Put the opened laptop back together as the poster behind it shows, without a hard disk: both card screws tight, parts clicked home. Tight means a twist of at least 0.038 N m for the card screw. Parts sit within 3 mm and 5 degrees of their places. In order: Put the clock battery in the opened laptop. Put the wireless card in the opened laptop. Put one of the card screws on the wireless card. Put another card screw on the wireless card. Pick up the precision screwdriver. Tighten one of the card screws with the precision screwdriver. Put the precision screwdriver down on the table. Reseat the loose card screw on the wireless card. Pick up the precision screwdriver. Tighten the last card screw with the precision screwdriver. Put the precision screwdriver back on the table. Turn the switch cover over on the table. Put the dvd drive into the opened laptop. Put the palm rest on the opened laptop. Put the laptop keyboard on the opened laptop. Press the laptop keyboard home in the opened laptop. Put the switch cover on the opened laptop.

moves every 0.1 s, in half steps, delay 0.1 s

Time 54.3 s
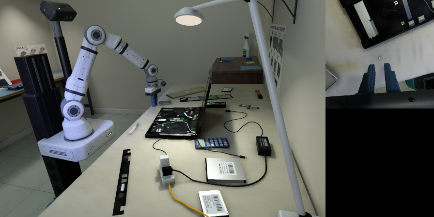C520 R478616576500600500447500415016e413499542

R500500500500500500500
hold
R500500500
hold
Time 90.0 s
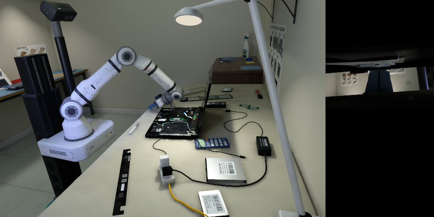C520 R467620582420547536459500409001e449529542

R498512499
R498510499500500504500
hold
hold
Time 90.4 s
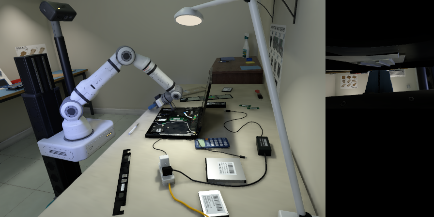C520 R467620582421550535460501409001e449528542

R498508499502500507514
R498508499501500509511
R497508501501502509500
hold
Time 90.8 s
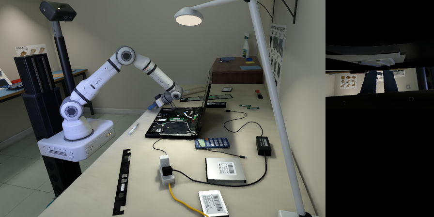C520 R467620582421550535460501408013e449528542

hold
R498508499
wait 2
R498504499
R498500499
R498494499
R498490499
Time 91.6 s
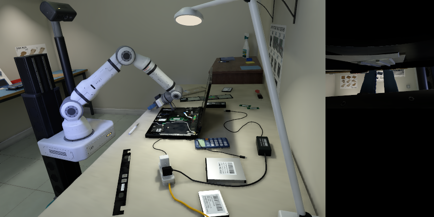C520 R467620582421549536460501409012e449528542

R499490502
hold
R500498500
hold
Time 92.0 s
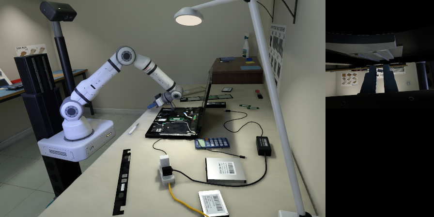C520 R467619582419547536459500409012e449528542

hold
R498490495498496499500
R492478486496492499505
R486466475492482499500
R481462465485468499500
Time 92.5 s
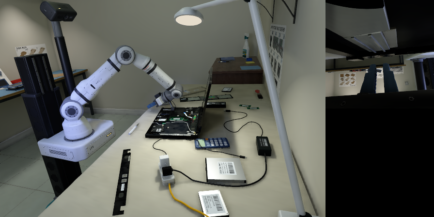C520 R466616580418548532463498407017e447525542

R480464463482454497497
R481470461479444499500
R484476464477438498500
R487480467477436498500
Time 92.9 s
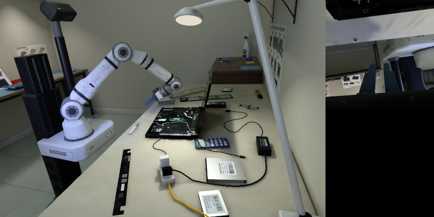C520 R462608572414551495497485401014e443523548

R489484472478436500500
R494486476478434500500
R497490480480432501500
R498490482480430503500
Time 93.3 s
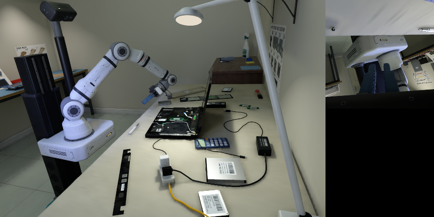C520 R460605567425548455536472411014e439523556

R502492484481430506500
R502492488481430506500
R504494491483432506500
R506496496483432506500
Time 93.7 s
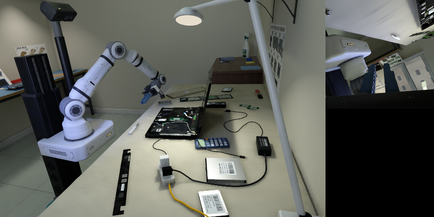C520 R461603563457537418575464445014e431522567

R509498499483434506500
R509498504485436507500
R510500508484436509500
R509504510481434510500
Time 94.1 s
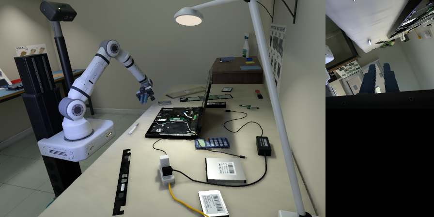C520 R463603563506523403594465497014e419518575

R510506514481432510500
R511508517481432512500
R511510521481434512500
R512516526481436512500
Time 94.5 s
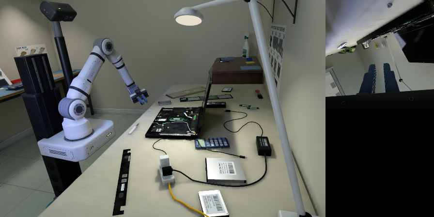C520 R465604566551512415585476548014e410516579

R511520532481436510500
R510526536481436510500
R510534540481442510500
R512542543484452509500
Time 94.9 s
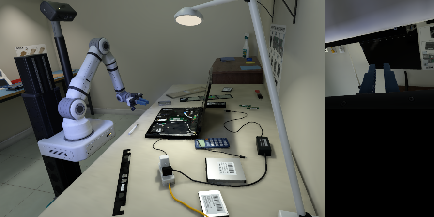C520 R467609573584507446554491584014e406517582

R510546540489466507500
R508544531492478503500
R506536517
R504526506
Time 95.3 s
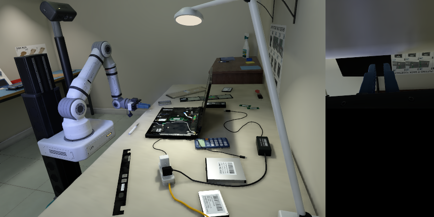C520 R469619581594507466534500594014e408524588

R500516500
R500508500
R500504500
hold
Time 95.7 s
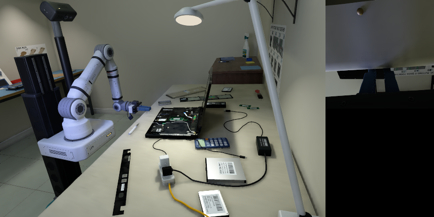C520 R469622581594507466534500594014e409526590

hold
hold
R503500499
hold
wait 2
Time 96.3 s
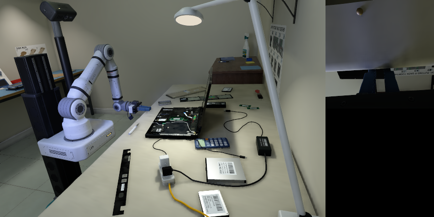C520 R470622581594507466534500594014e409526589

R500502500500500500497
R500502500500500500509
hold
R501500498499500502497
hold
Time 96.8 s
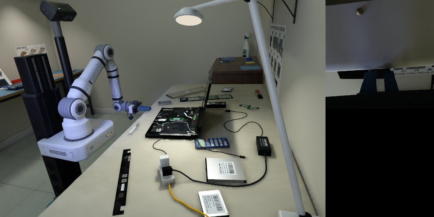C520 R470622581594506466534500594013e409526590

hold
R502502501500500500497
hold
hold
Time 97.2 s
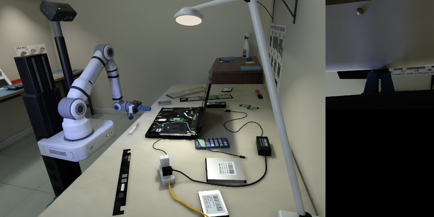C520 R470622581594506466534500594004e409526589

hold
R500498500502500501503
R501492498
R503482493502504501500
R506474485504512501500
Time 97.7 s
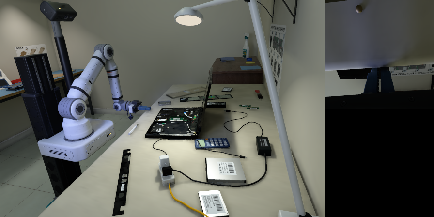C520 R470620581594507466534500594004e409525589

R508466473513526500500
R510466463520538499500
R513470454524550498500
R513476449528558500500
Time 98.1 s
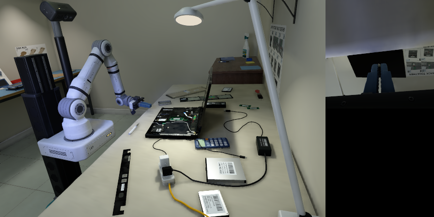C520 R472613573581513443558488580004e409518581

R513482449530560499500
R510486450531560497500
R510490450534562496500
R510492450534562494500
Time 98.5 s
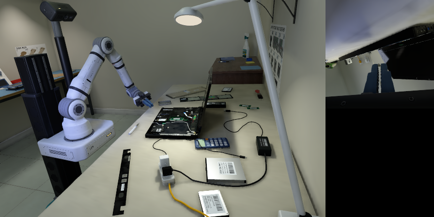C520 R474610563554526420584474548004e413515575

R511494453535562492500
R510498457534562489500
R512498457536562490500
R512498457537560488500
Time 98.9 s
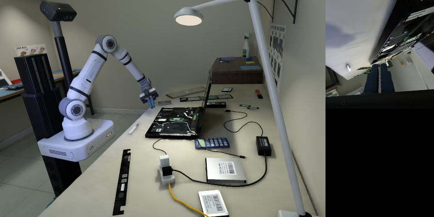C520 R476609554517546413592461498004e420513565

R513498460535560486500
R512500462536560484500
R516500463537560482500
R516500463535560481500
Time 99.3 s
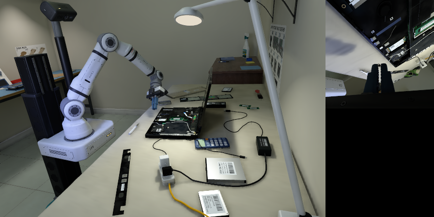C520 R479609545487568428575460448004e425510553

R517502466535558481500
R519502467533556480500
R521502467534556479500
R525502469534556477500
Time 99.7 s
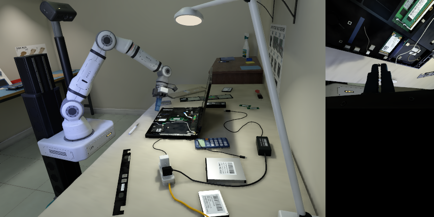C520 R483610538473586457539469413004e427507540

R525500469533556476500
R525500467531556475500
R525502467527550478500
R525500469522540481500
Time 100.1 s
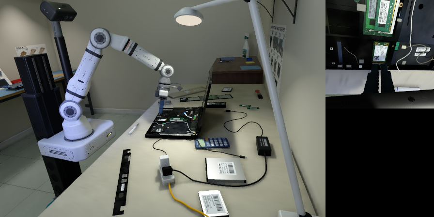C520 R488610531478597490495489401004e424503528

R519500477516526487500
R511500483510516491500
R506500489
hold
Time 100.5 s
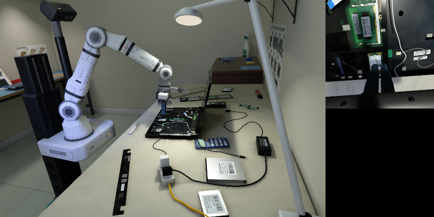C520 R492610526486599503477500403004e422502522

hold
hold
R499506502
R499514502
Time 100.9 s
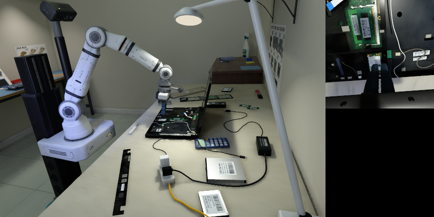C520 R492610526487599503477500403004e422502521

R500524500
R500532500
R500534500
R500530500
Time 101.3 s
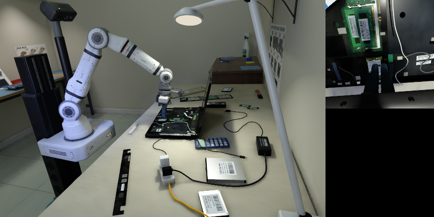C520 R492616526486599503477500403004e425503521

R500520500
R500514500
hold
R500506500
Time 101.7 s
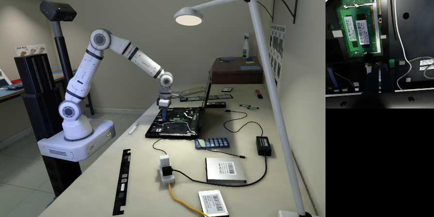C520 R492620526487599503477500403004e427504522

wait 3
R500504500500500500505
hold
R500502500
hold
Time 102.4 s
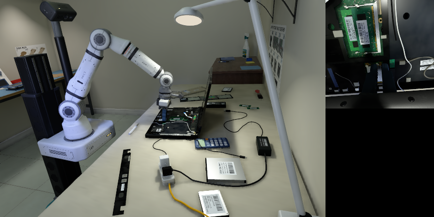C520 R492620526487599503477500403008e427504522

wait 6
R498500499
R498494499
R498486499
R500482500
R502486501
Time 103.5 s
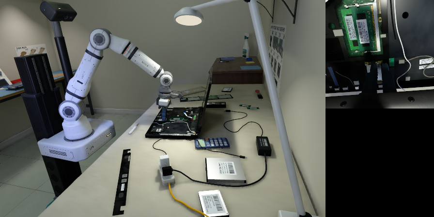C520 R492618526487599503477500403008e426504522

hold
R500498500
hold
hold
R499494502499500497500
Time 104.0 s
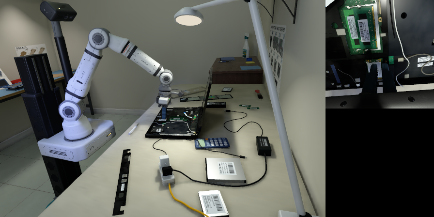C520 R492617526487599503477500403008e425503522

R499490504498500493532
R499486508499500487500
R499484508497500484500
R499484508497500486500
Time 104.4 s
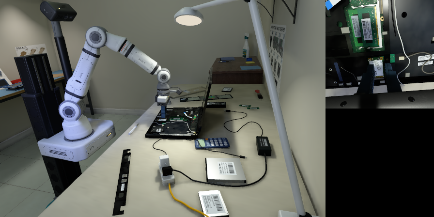C520 R492615527493600502477500403023e422502522

R500488506498500489500
R501494503
hold
R500500500
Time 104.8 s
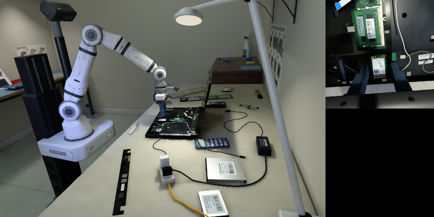C520 R492612528500600501477501403040e417499523

hold
R500498500498502499500
R503500497497504497500
R506502496497508492500
R514504490493514485500
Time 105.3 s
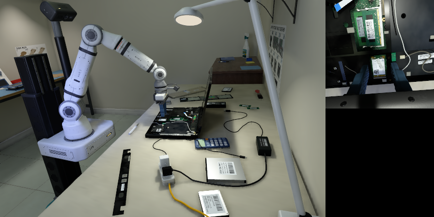C520 R492612528501600499476500403040e417499523

R520504486489520479500
R523504483488524476500
R525506479488526474500
R525506479487526472500
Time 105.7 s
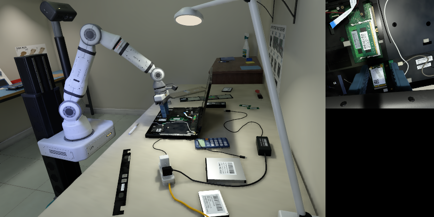C520 R497614525516598490460497408040e415498524

R525504479485526471500
R522504481486524474500
R522504482490522477500
R515502489492518482500
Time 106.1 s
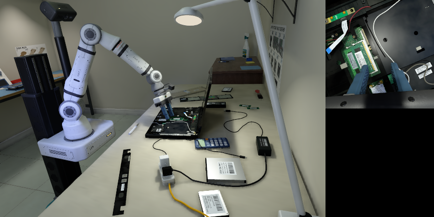C520 R501615521530593478446498416040e415498525

R508500495494512487500
R505500498
hold
hold
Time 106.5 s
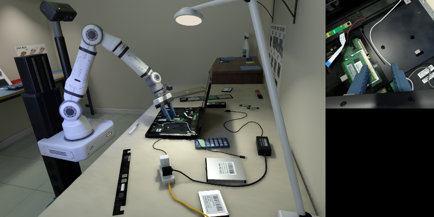C520 R504615519537588471438500421040e416499526

hold
R496500500498498506460
R491500501498494512500
R485502505495490519500
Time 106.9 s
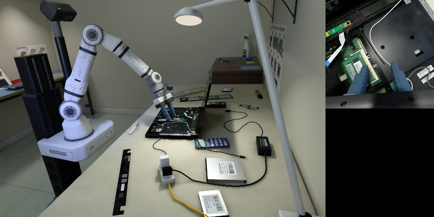C520 R503615519535589471439498421040e417499526

R480504507494486528500
R478504509494482532500
R478504509494482532500
R478502509494482532500
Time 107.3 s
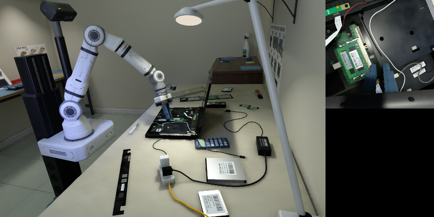C520 R499616521520593470450483415007e418500527

R477502510492484531500
R478502509492484531500
R478502507492484531500
R481502506494486528500
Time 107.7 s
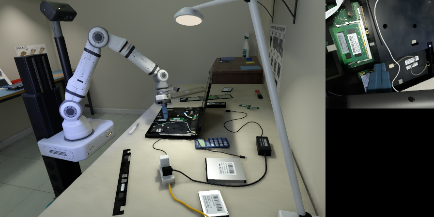C520 R494616523502594466467469411000e422502529

R483502504496488522500
R490500503497492514500
hold
hold
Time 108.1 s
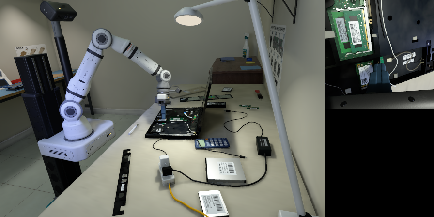C520 R492616523492593464478463410000e425504530

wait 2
R498504499
R498510499
R500514500
R500512500
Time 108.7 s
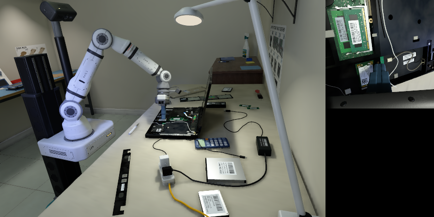C520 R491617523491593463478462410000e426504531

R501508503
R500504504
R502502505
hold
